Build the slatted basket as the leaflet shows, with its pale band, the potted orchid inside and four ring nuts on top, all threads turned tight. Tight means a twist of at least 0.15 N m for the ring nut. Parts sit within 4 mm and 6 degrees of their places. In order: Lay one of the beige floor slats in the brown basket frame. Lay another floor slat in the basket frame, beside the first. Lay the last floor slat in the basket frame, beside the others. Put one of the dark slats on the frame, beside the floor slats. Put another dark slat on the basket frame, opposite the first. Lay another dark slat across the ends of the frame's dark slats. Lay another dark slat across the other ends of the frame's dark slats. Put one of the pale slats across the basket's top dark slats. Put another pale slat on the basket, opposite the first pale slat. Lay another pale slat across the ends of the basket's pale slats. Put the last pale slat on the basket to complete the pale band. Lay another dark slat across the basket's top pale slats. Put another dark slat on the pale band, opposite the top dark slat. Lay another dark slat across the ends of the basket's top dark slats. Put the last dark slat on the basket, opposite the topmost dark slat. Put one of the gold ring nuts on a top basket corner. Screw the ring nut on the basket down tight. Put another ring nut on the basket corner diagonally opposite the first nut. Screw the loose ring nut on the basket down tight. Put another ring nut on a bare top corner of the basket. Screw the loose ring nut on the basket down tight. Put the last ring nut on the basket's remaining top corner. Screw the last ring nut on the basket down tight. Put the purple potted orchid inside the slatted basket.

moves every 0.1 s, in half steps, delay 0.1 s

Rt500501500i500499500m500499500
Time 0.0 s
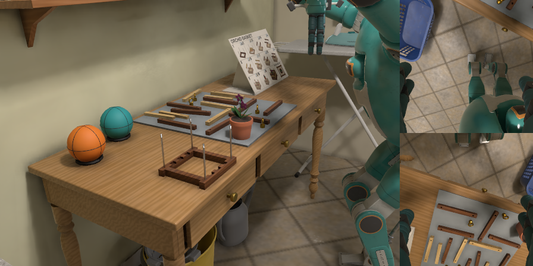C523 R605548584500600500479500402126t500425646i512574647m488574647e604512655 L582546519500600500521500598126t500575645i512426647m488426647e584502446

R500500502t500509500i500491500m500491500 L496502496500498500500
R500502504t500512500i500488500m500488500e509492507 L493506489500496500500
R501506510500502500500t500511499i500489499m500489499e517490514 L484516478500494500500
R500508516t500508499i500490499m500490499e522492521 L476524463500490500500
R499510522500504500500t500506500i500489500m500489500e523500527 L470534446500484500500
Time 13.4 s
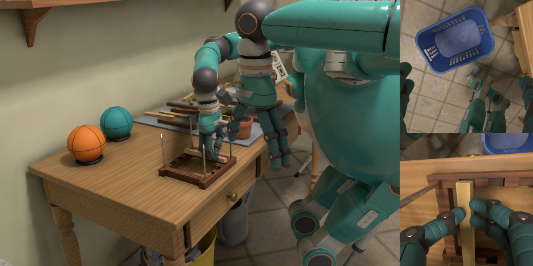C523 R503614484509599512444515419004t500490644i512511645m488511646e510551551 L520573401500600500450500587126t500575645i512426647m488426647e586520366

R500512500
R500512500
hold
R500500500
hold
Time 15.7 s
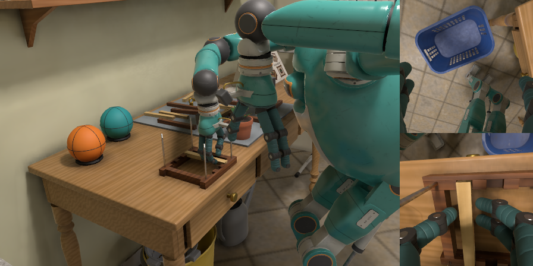C523 R503616484508599512444515419022t500480645i512519647m488519646e510552550 L520573401500600500450500587126t500575645i512426647m488426647e586520366

R502476502493500505500
R502462502487500507500
R500456500485500508500
R500460500487500509500
R502470500491500507500
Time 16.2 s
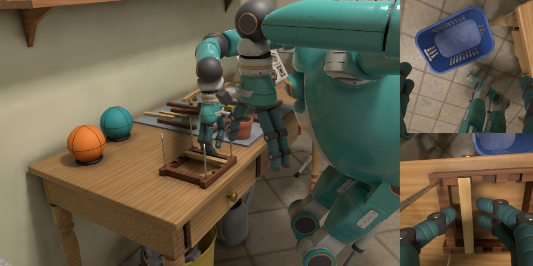C523 R503607484502600503443504418023t500479645i512520647m488520647e509548556 L520573401500600500450500587126t500575645i512426647m488426647e586520366

R500484502496500504500
R500496500
hold
hold
R500490500
R498478502
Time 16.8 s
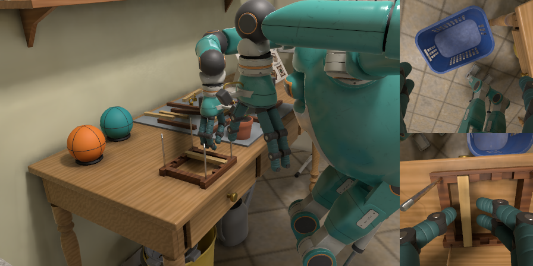C523 R503605484500600500443500418023t500479645i512520647m488520647e509547558 L520573401500600500450500587126t500575645i512426647m488426647e586520366

R493460509
R483446524
R466438550500498500500
R453440575
R443448596500496498500e507466577
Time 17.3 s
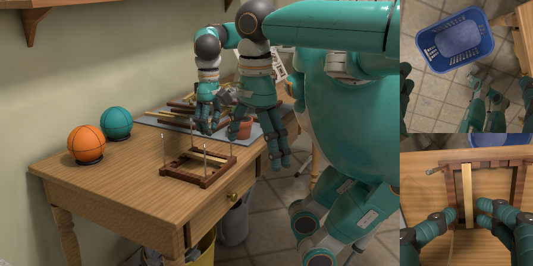C523 R499593490499600500444500417024t500479645i512520647m488520647e508541564 L520573401500600500450500587126t500575645i512426647m488426647e586520366

R437458608
R438476616502496500500
R442494620
R446510623500498500500
R448520623500498500500
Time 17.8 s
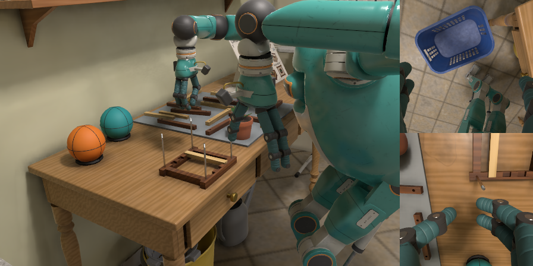C523 R484584519500600500447500415024t500479645i512520647m488520647e513536587 L520573401500600500450500587126t500575645i512426647m488426647e586520366

R450530623502498500500
R450532621502496500500e533506562
R452534621
R452536621502498500500
R452538621
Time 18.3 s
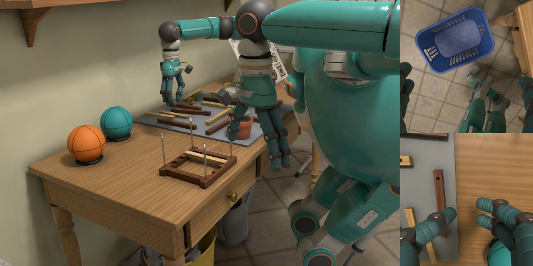C523 R470591552500600500449500414024t500479645i512520647m488520647e522539606 L520573401500600500450500587126t500575645i512426647m488426647e586520366

R454536620500498500500
R457536614500496500500
R460536606e507508509
R466534587
R474528565
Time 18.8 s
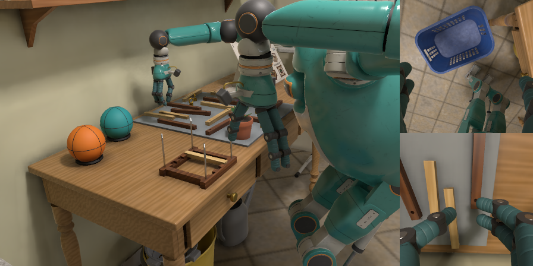C523 R458602583500600499450500413024t500479645i512520647m488520647e527543612 L520573401500600500450500587126t500575645i512426647m488426647e586520366

R485526539502498500500
R492520519
R497512506
hold
hold
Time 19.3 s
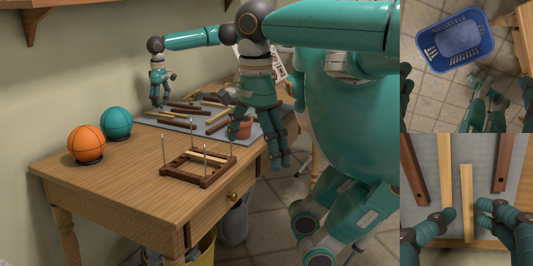C523 R454608593500600500451500413024t500479645i512520647m488520647e526546612 L520573401500600500450500587126t500575645i512426647m488426647e586520366

R502512498500502500500
R504526496
R504538496
R502540500
R500536500
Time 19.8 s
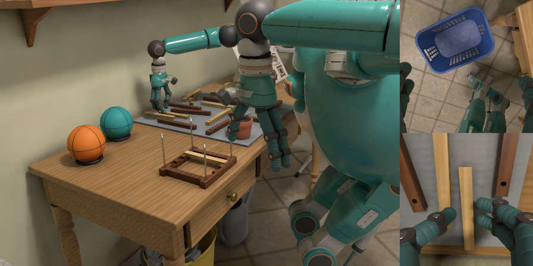C523 R455612593500600500450500413024t500479645i512520647m488520647e527548612 L520573401500600500450500587126t500575645i512426647m488426647e586520366

R500526500t500503500i500496500m500496500
R500516500t500504500i500495500m500495500
R500508500i500495500m500495500
Rt500504501i500495500m500495500
Rt500499501i500498500m500499500
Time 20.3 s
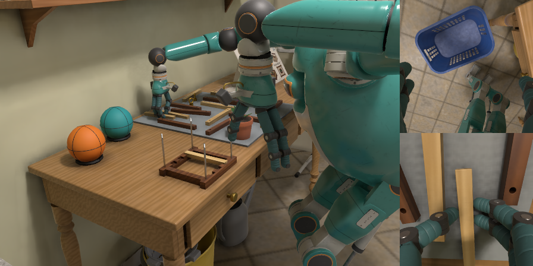C523 R455619593500600500450500413016t500482645i512516647m488516647e526551611 L520573401500600500450500587126t500575645i512426647m488426647e586520366

Rt500505498i500496498m500496498
Rt500511495i500493497m500492497
R500498500t500515493i500490496m500490496
R500490500m500490496
R500476498i500489496m500489496
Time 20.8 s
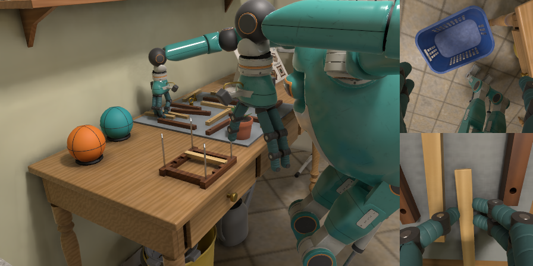C523 R455618593500600500450500413013t500484645i512514646m488514646e526551611 L520573401500600500450500587126t500575645i512426647m488426647e586520366

R501458490
R505444474500502502500
R515440443e496466502
R522440414500502500500
R529444391
